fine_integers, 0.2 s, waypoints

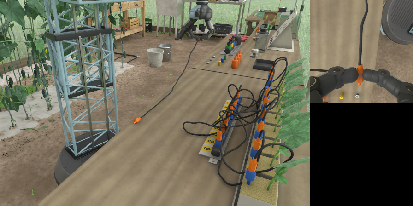R 364 444 200, 4 -6 -100, -92 -39 -2, 5, tips 0 -17 158, 30 112 166, 0 11 161, -30 115 165. Base. Camera 1195 -618 495, -66 60 -45, 67 74 1
36422,44420,20032,25986,-17196,1029,546,0,-1740,15822,3034,11231,16633,0,1136,16096,-3034,11469,16530,0,0,0

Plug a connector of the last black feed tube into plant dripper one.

42032,43050,22807,26792,-15773,3982,0,0,-799,15324,3034,11095,16724,0,-466,15148,-3034,11174,16683,-7,0,-1
